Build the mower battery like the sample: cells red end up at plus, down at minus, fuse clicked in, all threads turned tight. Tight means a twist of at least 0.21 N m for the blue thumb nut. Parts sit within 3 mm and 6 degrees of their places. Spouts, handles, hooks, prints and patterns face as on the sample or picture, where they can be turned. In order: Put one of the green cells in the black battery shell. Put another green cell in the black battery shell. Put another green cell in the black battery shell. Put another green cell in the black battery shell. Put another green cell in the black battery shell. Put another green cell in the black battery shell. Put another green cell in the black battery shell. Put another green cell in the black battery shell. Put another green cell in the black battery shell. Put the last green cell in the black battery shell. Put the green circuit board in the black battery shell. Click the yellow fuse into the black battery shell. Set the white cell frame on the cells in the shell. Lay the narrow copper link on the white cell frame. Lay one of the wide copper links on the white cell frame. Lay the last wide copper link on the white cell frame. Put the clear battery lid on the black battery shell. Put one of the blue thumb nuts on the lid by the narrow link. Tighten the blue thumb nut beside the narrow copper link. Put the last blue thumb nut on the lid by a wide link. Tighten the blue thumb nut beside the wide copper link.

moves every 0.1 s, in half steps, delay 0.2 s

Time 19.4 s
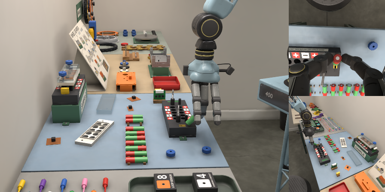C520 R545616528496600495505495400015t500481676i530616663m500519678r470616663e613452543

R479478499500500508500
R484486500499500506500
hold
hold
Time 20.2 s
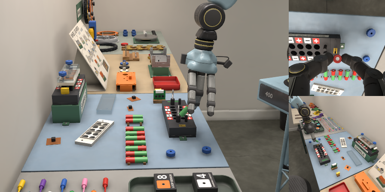C520 R539609528486599494505495400015t500481676i530616663m500519678r470616663e621451543

R489498585498554466500i500492505r500492505
R478498601494564458500i500492505r500492505
R467502608490568455500i500492505r500492505
R459508608484568457500i500492505r500492505
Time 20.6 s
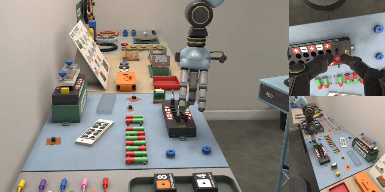C520 R539608539500600495481495402014t500481676i530609668m500518678r470609668e615452545

R454512603480566459500i500492504r500492504
R452518587480560468500
R456524570482550473500i500495502r500495502e403554553
R469524542486534483500i500496502r500496502
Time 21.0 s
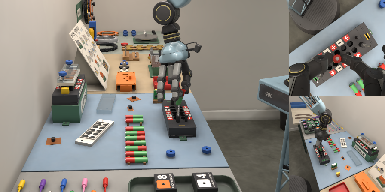C520 R532609560524595479438498422014t500481676i530601674m500518678r470601674e593459554

R482520521492518492500
R493512506498508498500
hold
hold
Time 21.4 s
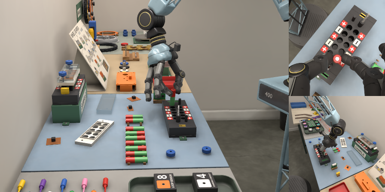C520 R526614569529588462420501441014t500481676i530596676m500518678r470596676e578468563

hold
R500500500494500499500
R500500500489500496500
R500504502485500495500
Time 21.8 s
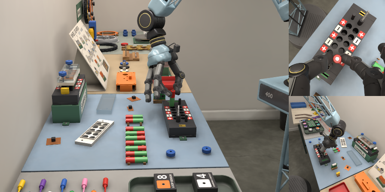C520 R525614570528588462419501442014t500481676i530595676m500518678r470595676e577468563

R500506502485500495500
R500510502489500496500
R500512502
R502510500498500498500
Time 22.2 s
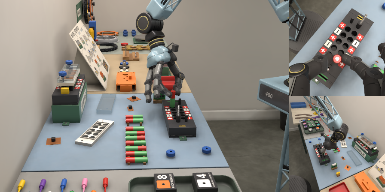C520 R525615570531583453419497442014t500481676i530595676m500518678r470595676e574471567

R502510500
hold
hold
hold
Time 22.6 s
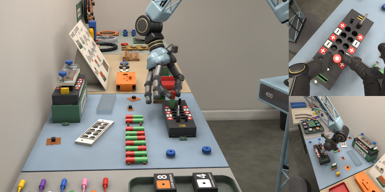C520 R526617570531582452419497442013t500481676i530595676m500517677r470595676e572473569

R500502498
R500498498
R500496500
R502496500
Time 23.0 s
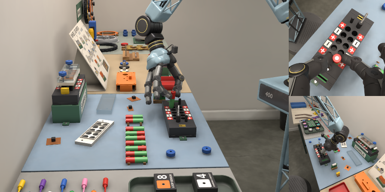C520 R525617570531582452419497442013t500481676i530595676m500517677r470595676e572473569

R500494500
R500494500
hold
hold
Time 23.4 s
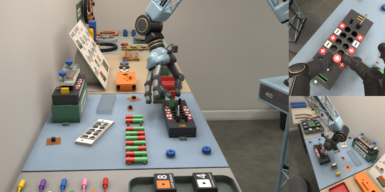C520 R525616570531582452419497442014t500481676i530595676m500518677r470595676e572473569

hold
R500500500500500498500
R500500500499500494500
R498502500496500491500
R498506500496500491500
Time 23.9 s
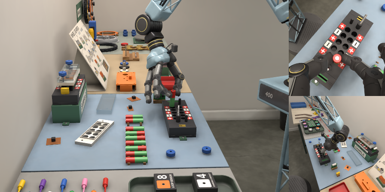C520 R526615570532581452419498442014t500481676i530595676m500518677r470595676e572472569

R500510502
R502512500499500496500
R500510500
R498508500
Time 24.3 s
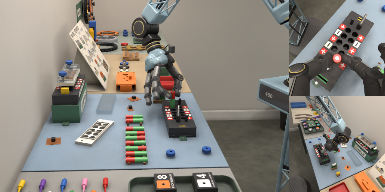C520 R525617570536579450419500442014t500481676i530595676m500518677r470595676e569475570

hold
hold
hold
Rt500505498m500494498
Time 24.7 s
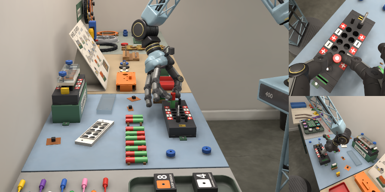C520 R525618570537578450419501442014t500481676i530595676m500518677r470595676e568476571

Rt500502499m500498499
Rt500499500m500501500
hold
Rt500499500
Rt500499500m500501500
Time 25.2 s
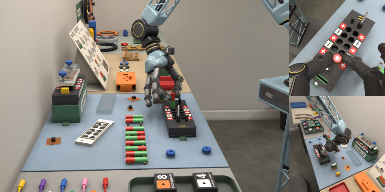C520 R525618570537578450419501442016t500480676i530595676m500519678r470595676e568476571

Rt500498500
hold
R502498500t500498500i500504498r500504498
R502480500i500516491r500516491
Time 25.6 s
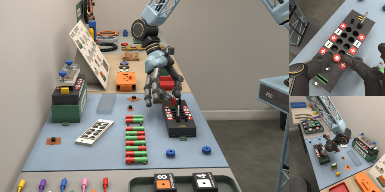C520 R525618570537578450419501442018t500478676i530595676m500520678r470595676e568476571

R500462498i500520488r500520488
R491466488503504503500i500519488r500519488
R479484472510510508500i500514490m500501500r500514490
R462500449517518512500i500511492r500511492
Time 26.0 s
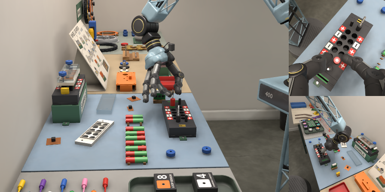C520 R525613570536579450419501442020t500477676i530610668m500520678r470610668e570475570

R449502430524524515500t500499500i500507494m500502500r500507494
R437506414531530518500t500495500i500504496m500505500r500504496
R431512407535532519500t500492500i500502498m500508500
R431516407535532519500t500489499m500511500e522482435
